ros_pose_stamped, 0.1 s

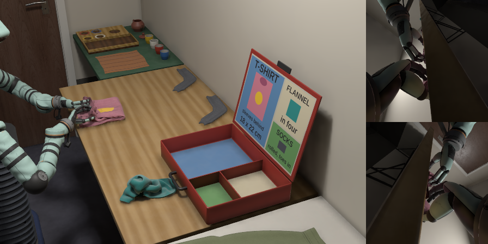R 540 -41 830, 100 0 -4, 1 94 34, 36, tips 13 15 105, 18 64 105, 3 64 105. L 543 72 831, 100 0 -4, -2 94 -34, 36, tips 13 -15 105, 18 -63 105, 3 -64 106. Base. Camera 236 -1924 1882, 31 80 -51, 93 -38 -2
right_pose: {position: {x: 0.5401, y: -0.0407, z: 0.8299}, orientation: {x: 0.125, y: 0.711, z: 0.122, w: 0.681}}
right_gripper: {position: 0.0362}
right_thumb: {thumb_x: 0.0126, thumb_y: 0.0150, thumb_z: 0.1046}
right_index: {index_x: 0.0176, index_y: 0.0636, index_z: 0.1053}
right_middle: {middle_x: 0.0031, middle_y: 0.0641, middle_z: 0.1050}
left_pose: {position: {x: 0.5429, y: 0.0719, z: 0.8308}, orientation: {x: -0.127, y: 0.710, z: -0.120, w: 0.683}}
left_gripper: {position: 0.0365}
left_thumb: {thumb_x: 0.0130, thumb_y: -0.0147, thumb_z: 0.1047}
left_index: {index_x: 0.0179, index_y: -0.0633, index_z: 0.1052}
left_middle: {middle_x: 0.0031, middle_y: -0.0642, middle_z: 0.1056}
base: {forward: 0.0000, left: 0.0000, turn_left: 0.000}

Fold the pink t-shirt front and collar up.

right_pose: {position: {x: 0.5384, y: -0.0410, z: 0.8304}, orientation: {x: 0.125, y: 0.711, z: 0.122, w: 0.681}}
right_thumb: {thumb_x: 0.0129, thumb_y: 0.0142, thumb_z: 0.1050}
right_index: {index_x: 0.0176, index_y: 0.0635, index_z: 0.1053}
right_middle: {middle_x: 0.0031, middle_y: 0.0647, middle_z: 0.1051}
left_pose: {position: {x: 0.5421, y: 0.0722, z: 0.8313}, orientation: {x: -0.127, y: 0.709, z: -0.120, w: 0.683}}
left_gripper: {position: 0.0366}
left_thumb: {thumb_x: 0.0131, thumb_y: -0.0140, thumb_z: 0.1038}
left_index: {index_x: 0.0179, index_y: -0.0635, index_z: 0.1054}
left_middle: {middle_x: 0.0031, middle_y: -0.0641, middle_z: 0.1057}
base: {forward: -0.0002, left: 0.0000, turn_left: 0.000}
